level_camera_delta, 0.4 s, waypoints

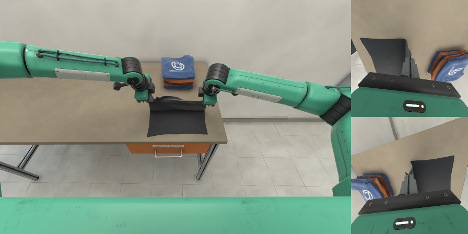R 141 491 477, 0 93 37, -5 37 -93, 2. L -119 478 481, 15 93 32, 6 -33 94, 2. Base. Head 0 52. Camera 1407, 0 79 61, 100 0 0

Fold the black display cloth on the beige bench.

R501502494503499499498 L500503492502504500498 B500500500
